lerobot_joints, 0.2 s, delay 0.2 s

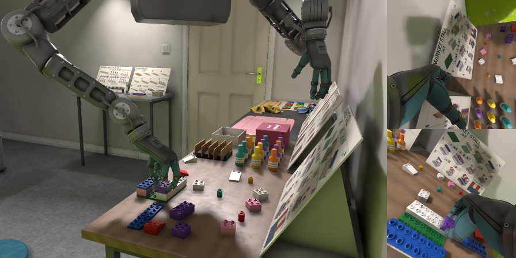R joints 14 52 -72 102 14 -23 28, 331 -155 48, 1 2 -100, 68 73 3, 25, tips 15 26 124, 23 66 125, 6 66 125, -10 42 56. L joints -18 53 3 139 47 -97 36, 302 305 308, -46 0 -89, -89 0 46, 96, tips 15 12 123, 21 -106 124, 4 -106 125, -13 -107 122. Torso joints 563. Base. Camera 1121 -364 390, -91 34 -22, 34 94 2
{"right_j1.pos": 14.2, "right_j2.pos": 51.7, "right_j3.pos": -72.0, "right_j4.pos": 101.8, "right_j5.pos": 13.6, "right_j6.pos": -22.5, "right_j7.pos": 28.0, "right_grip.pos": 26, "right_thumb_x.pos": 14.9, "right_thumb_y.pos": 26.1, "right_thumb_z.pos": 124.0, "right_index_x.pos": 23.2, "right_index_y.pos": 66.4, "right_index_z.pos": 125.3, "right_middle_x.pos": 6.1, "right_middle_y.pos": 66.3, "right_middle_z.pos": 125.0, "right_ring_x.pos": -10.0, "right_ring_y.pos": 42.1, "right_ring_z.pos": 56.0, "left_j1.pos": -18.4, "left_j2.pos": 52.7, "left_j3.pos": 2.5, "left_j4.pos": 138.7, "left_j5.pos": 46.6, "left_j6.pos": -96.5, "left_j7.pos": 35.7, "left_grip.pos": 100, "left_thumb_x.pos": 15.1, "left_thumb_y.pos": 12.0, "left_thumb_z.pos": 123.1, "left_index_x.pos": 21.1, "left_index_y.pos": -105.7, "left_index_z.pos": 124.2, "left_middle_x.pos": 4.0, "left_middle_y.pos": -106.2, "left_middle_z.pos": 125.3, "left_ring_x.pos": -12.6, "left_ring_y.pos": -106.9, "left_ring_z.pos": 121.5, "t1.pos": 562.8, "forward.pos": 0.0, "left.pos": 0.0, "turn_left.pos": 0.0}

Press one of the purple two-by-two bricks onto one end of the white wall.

{"right_j1.pos": 13.6, "right_j2.pos": 50.9, "right_j3.pos": -71.9, "right_j4.pos": 100.3, "right_j5.pos": 12.9, "right_j6.pos": -21.8, "right_j7.pos": 28.0, "right_grip.pos": 11, "right_thumb_x.pos": 18.8, "right_thumb_y.pos": 59.2, "right_thumb_z.pos": 111.0, "right_index_x.pos": 21.1, "right_index_y.pos": 49.5, "right_index_z.pos": 120.0, "right_middle_x.pos": 5.9, "right_middle_y.pos": 49.2, "right_middle_z.pos": 118.0, "right_ring_x.pos": -10.0, "right_ring_y.pos": 41.7, "right_ring_z.pos": 56.7, "left_j1.pos": -18.7, "left_j2.pos": 52.7, "left_j3.pos": 2.9, "left_j4.pos": 138.8, "left_j5.pos": 46.8, "left_j6.pos": -96.6, "left_j7.pos": 35.6, "left_grip.pos": 100, "left_thumb_x.pos": 15.0, "left_thumb_y.pos": 12.0, "left_thumb_z.pos": 123.1, "left_index_x.pos": 21.1, "left_index_y.pos": -105.7, "left_index_z.pos": 124.2, "left_middle_x.pos": 4.0, "left_middle_y.pos": -106.2, "left_middle_z.pos": 125.3, "left_ring_x.pos": -12.6, "left_ring_y.pos": -106.9, "left_ring_z.pos": 121.5, "t1.pos": 562.1, "forward.pos": -0.1, "left.pos": 0.1, "turn_left.pos": 0.0}
